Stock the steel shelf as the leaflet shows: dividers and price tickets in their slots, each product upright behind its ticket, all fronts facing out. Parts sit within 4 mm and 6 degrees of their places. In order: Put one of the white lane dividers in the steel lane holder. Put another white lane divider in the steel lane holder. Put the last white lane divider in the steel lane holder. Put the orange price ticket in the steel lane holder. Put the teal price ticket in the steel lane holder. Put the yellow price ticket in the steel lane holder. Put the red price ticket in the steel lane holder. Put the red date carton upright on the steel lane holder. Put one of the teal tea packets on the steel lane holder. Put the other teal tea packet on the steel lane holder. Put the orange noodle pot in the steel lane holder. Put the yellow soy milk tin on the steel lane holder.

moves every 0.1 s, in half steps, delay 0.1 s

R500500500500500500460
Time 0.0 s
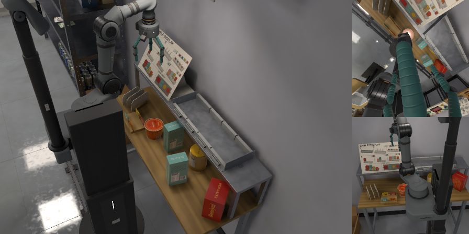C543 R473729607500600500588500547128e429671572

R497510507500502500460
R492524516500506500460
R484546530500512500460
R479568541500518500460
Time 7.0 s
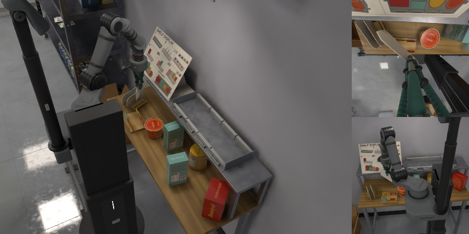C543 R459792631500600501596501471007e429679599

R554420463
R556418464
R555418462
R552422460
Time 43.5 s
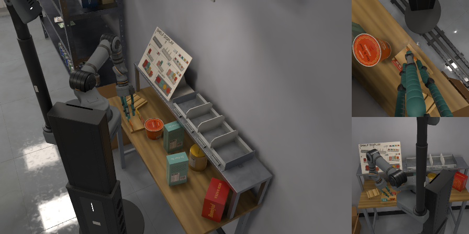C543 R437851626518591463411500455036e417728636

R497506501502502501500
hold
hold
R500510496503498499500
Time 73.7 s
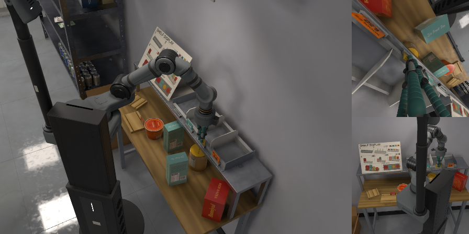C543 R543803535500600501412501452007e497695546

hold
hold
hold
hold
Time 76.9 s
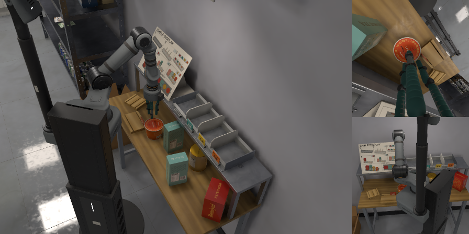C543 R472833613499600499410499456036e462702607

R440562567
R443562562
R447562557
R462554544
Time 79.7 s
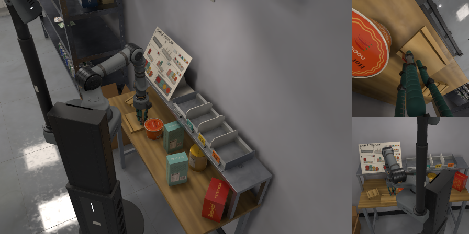C543 R456866630499600500411499455033e450734624

hold
hold
hold
hold
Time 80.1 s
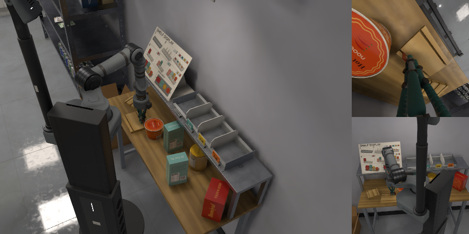C543 R456866630499600500411499455008e450734624

hold
hold
hold
hold
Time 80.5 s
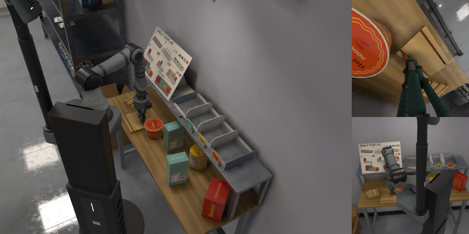C543 R457866630499600500410499455007e450734624

hold
R500482500
R500460500
R503440499
R506424496
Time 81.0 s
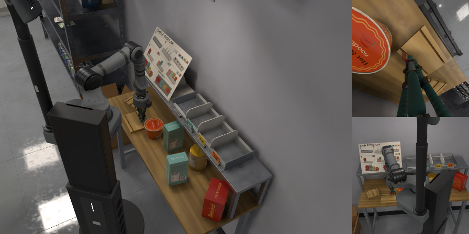C543 R456860630499600500411499455007e450726623

R515410491
R522402486
R534404478499498502500
R544410472
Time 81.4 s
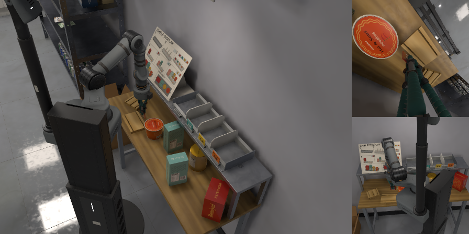C543 R461837627500600500411500455007e451706618

R555416466500498500500
R564422461498498499500
R566426458497498501500
R568426457
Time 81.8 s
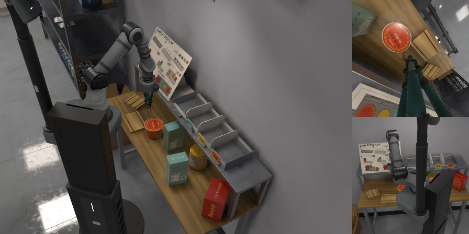C543 R472821620500600501411500454007e454692605

R566424458500498500500
R566422458
R564420457498498499500
R564424457
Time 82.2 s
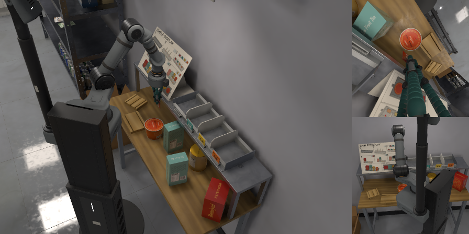C543 R487802610500600501412500452007e454683593

R568434452
R576448445
R580474440
R579500439
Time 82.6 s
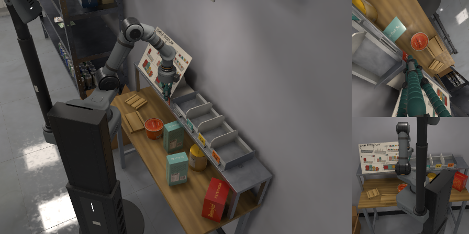C543 R500791600500600500412500452007e460680585

R560518455
R537524473
R515516487
hold
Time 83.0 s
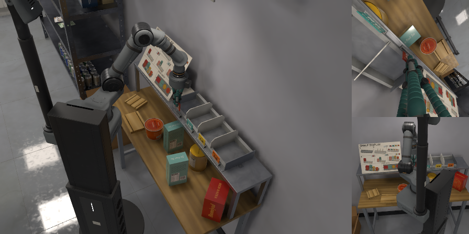C543 R512795592499600500412499452007e468683582

hold
hold
R501510503
R501518503502498501500
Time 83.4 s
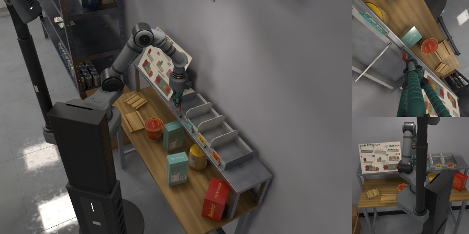C543 R512795591500600500412500452007e469684582

R499520502
R498518499
R500516500
R499516502
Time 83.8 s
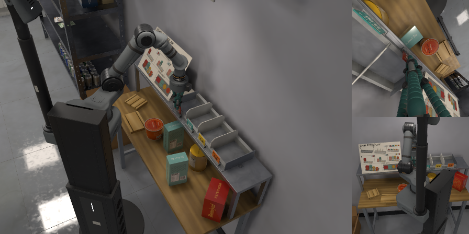C543 R511800592500600501413500452007e471685582

R499516502
R500516500
R501516498
R500516500
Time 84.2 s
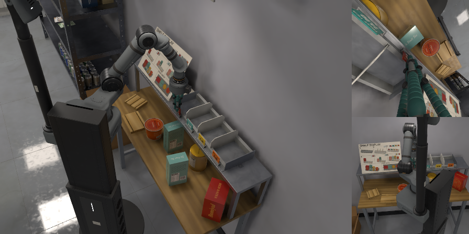C543 R511804592500600501413500451007e473687583

R500510500
hold
hold
R500504500500500500511
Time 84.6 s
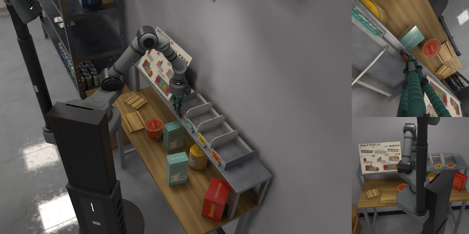C543 R511804592500600501413501451007e473687583

hold
hold
hold
hold
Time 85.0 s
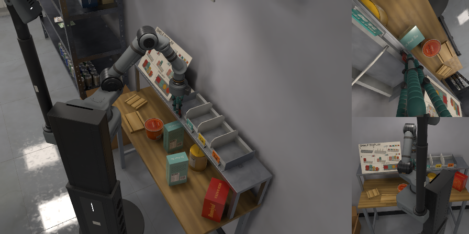C543 R511805592500600501413501451018e473688583

hold
hold
hold
R500482500
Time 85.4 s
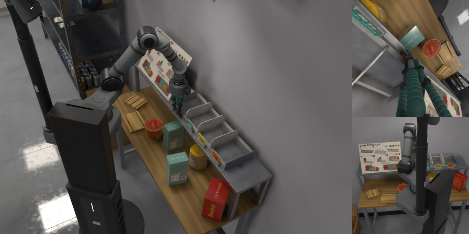C543 R511805592500600501413501451018e473688583

R500460500
R500444496503500499500
R500440487505496498500
R499444460511490496500
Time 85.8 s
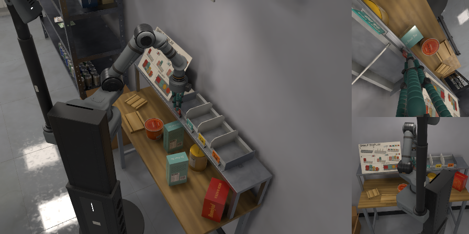C543 R511796591501600502413502451018e467682580

R497456430519486493540
R495482414524482491540
R494510409526478488540
R494528413526478486540
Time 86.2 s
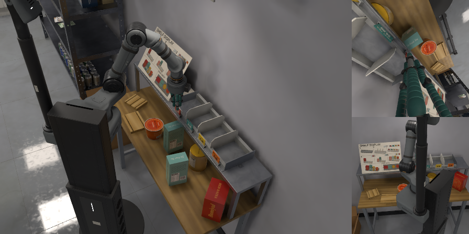C543 R510789576507598517420516442029e463677565

R496540419525478485540
R495548421523480484540e545532406
R495552421520482485540e547544398
R497542435515484487540e536542413
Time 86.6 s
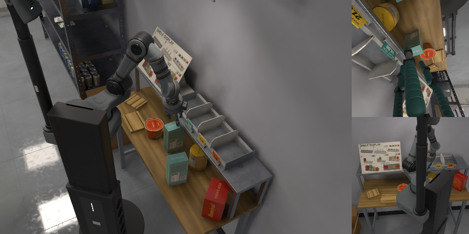C543 R509798558514592537432536436065e472683544

R499528455509490491540
R498516479503496497540
R498506495500498500540
R500500500498500499532
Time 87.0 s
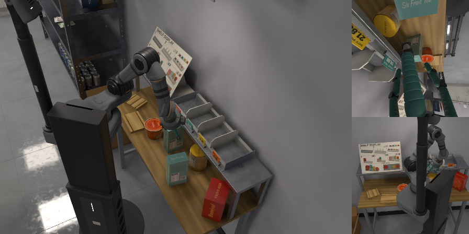C543 R509803550516588544438544435100e475687535

hold
hold
hold
B499499500
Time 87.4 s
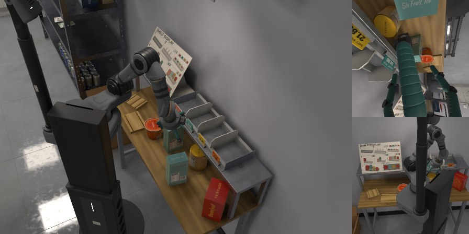C543 R509803550517588544438544435128e475687536

B494494500
R500500500 B485487500
B476479501
B468470501
